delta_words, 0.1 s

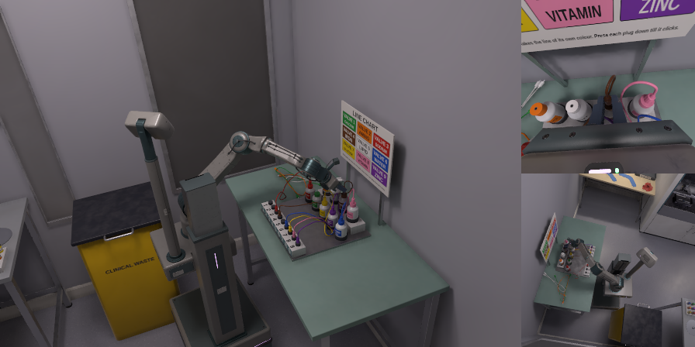R 284 1112 1610, 66 71 25, 34 1 -94, 12. Base. Camera 1295, -4 53 85, 100 9 0

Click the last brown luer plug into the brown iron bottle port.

R down 9 tipaway 0 close 12 B500500500
